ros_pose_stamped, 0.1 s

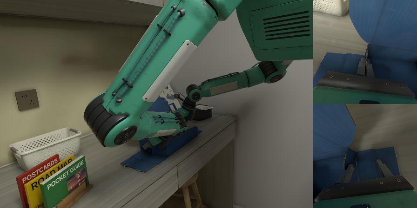R 629 -100 38, 39 19 -90, 25 -96 -9, 74. L 582 141 33, 77 16 -62, 20 -98 0, 2. Base. Camera -140 622 412, 78 -59 -22, -62 -78 -8
right_pose: {position: {x: 0.6288, y: -0.0995, z: 0.0378}, orientation: {x: -0.969, y: -0.112, z: -0.209, w: 0.072}}
right_gripper: {position: 0.0737}
left_pose: {position: {x: 0.5823, y: 0.1414, z: 0.0332}, orientation: {x: -0.894, y: -0.091, z: -0.436, w: 0.044}}
left_gripper: {position: 0.0023}
base: {forward: 0.0000, left: 0.0000, turn_left: 0.000}

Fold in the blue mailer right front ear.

right_pose: {position: {x: 0.6271, y: -0.1178, z: 0.0488}, orientation: {x: -0.969, y: -0.110, z: -0.208, w: 0.080}}
right_gripper: {position: 0.0517}
left_pose: {position: {x: 0.5811, y: 0.1423, z: 0.0271}, orientation: {x: -0.893, y: -0.092, z: -0.439, w: 0.048}}
left_gripper: {position: 0.0002}
base: {forward: 0.0000, left: -0.0001, turn_left: 0.000}
